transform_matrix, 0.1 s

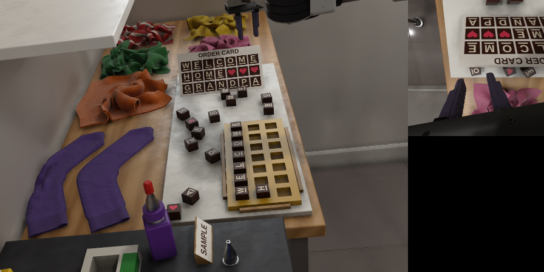R 726 -199 136, 0 1 -100, 90 43 0, 34. Camera 485 1137 671, 25 -81 -54, -97 -22 -12
matrix: -0.426 0.905 -0.001 0.726 0.904 0.426 0.007 -0.199 0.007 0.002 -1.000 0.136; gripper: 0.034

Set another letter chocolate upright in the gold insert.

matrix: -0.427 0.904 0.002 0.729 0.904 0.427 0.004 -0.217 0.003 0.004 -1.000 0.118
